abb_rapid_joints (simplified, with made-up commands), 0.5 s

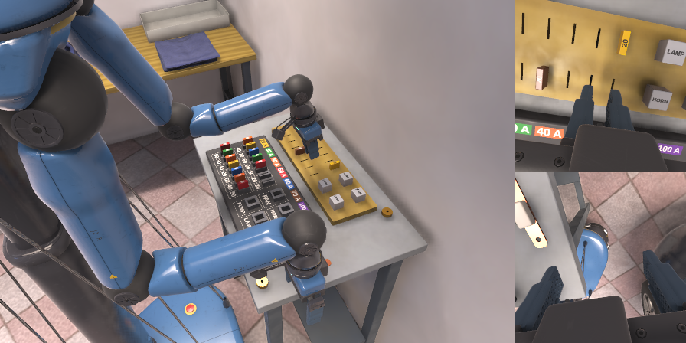R joints 14 -10 117 0 -107 -14, 363 -284 67, 0 0 -100, 0 -100 0, 94. L joints -14 18 88 -3 -94 13, 574 106 91, 21 0 -98, 0 -100 0, 18. Torso joints 790. Base. Camera 188 -635 806, 20 70 -69, 94 -34 -7
T_ROB_R: MoveAbsJ [13.5,-9.5,117.0,-0.1,-107.4,-13.6], v10, fine, tool0;
T_ROB_R: g_MoveTo 94.0;
T_ROB_L: MoveAbsJ [-13.7,17.8,87.8,-2.9,-94.1,13.1], v10, fine, tool0;
T_ROB_L: g_MoveTo 18.3;
Set_torso [789.9];
Set_base [0.0,0.0,0.0];

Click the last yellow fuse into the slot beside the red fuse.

T_ROB_R: MoveAbsJ [13.5,-9.6,117.1,-0.1,-107.4,-13.6], v10, fine, tool0;
T_ROB_L: MoveAbsJ [-14.3,28.6,67.4,-2.9,-84.2,14.0], v200, fine, tool0;
